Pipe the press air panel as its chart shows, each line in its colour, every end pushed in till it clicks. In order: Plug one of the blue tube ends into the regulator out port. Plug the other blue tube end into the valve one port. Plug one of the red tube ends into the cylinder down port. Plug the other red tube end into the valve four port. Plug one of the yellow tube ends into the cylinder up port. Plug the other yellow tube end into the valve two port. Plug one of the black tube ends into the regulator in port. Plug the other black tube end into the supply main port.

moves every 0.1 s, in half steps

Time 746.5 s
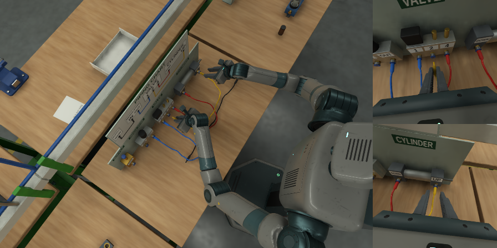C572 R518844435442573537554500584034e639810394 L475855368454584530555500584010e526804264

L488494504488502482500
L490494506
L490496504
L490496504
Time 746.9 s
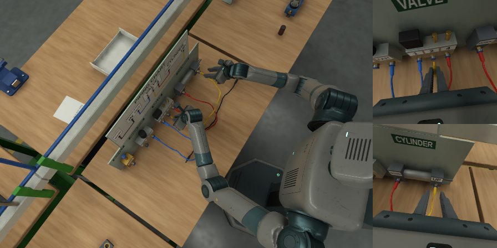C572 R518845435442573537554500584034e639810394 L473855369460588526555500583010e524800269

L492496504
L492498502e492488508
L494498502e492488508
L492498502
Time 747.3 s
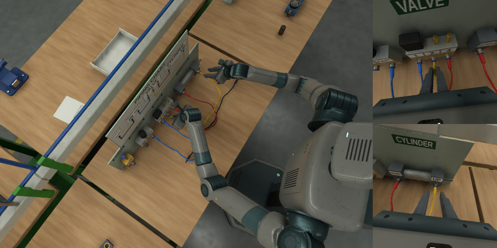C572 R518845435442573537554500584034e639810394 L471855370460588526555500583010e523798270

L492498504
L490496506
L488496506
L484496508
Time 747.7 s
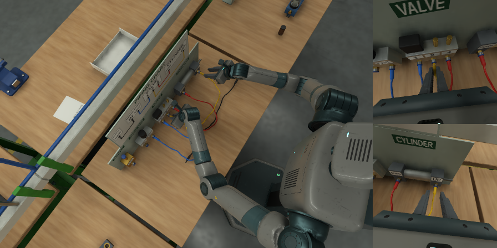C572 R518844435442573537554500584034e639809394 L470855371460588526555500583010e522797271

L482496510
L480496510
L480496510
L478496511
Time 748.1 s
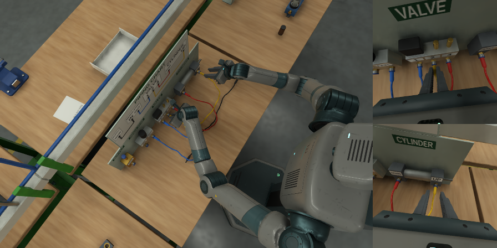C572 R518844434442573537554500584034e639810394 L468855372461589526555500583010e521795274

hold
L486496506
L496496498
L508496492
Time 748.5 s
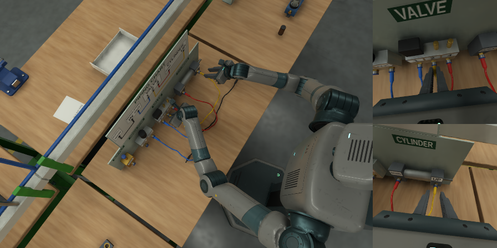C572 R518845435442573537554500584034e639810394 L468855372461589525555500583010e521794274

L510496490
L510496490
hold
hold
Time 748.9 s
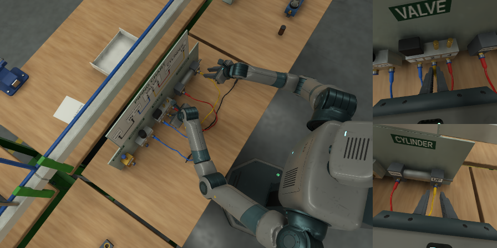C572 R518845435442573537554500584034e639810394 L468855372460587527555500583010e522797272

L508496492500500500500
hold
hold
L506494492498500500520
L504494494
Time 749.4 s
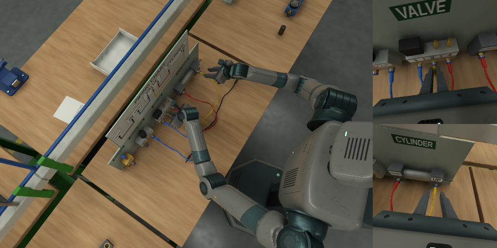C572 R518845435442573537554500584034e640809394 L468855372459587527555500583010e522797272

hold
R504496496500502500500 L506488492500498498524
R518496494500512500500 L516470480500488500500
R534496491500522500500 L531450463500478502500
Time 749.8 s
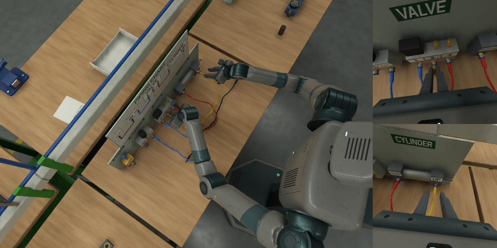C572 R518845435443573537555500583034e640810393 L468854372459588526554500584019e522797272

R554494485498534500500 L540438435500466506500
R566494482498540498500 L538446411500456508500
R572496482498546498500 L533460389500452508500e521542454
R574498482498546498500 L529476375500450508500e523546445
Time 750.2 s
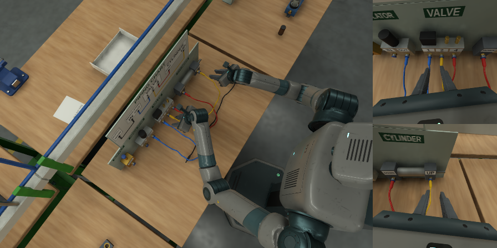C572 R528844432452574547571501571034e641815384 L475845359452586518536501593034e526803266

R578496482498548498500 L527488361498450508500e526548437
R580494482498548498500 L527494355498448508500e532548437
R580494480498548498500 L529496353498448508500e534544437
R580496480498548498500 L528498351498448508500
